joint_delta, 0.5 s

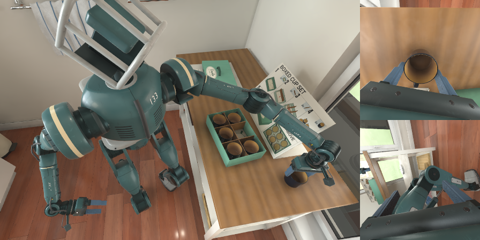R joints -47 23 20 79 -71 72 -46, 105 -315 608, 40 77 -50, -17 -47 -86, 110. L joints 75 45 -79 39 -97 83 -46, 568 490 837, 0 -1 -100, -63 -78 1, 75. Torso joints 366. Base. Camera 524 -115 1616, -51 36 -78, 58 82 0

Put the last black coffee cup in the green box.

R500500500499500501499500 L525516501528497529513486 B500500500
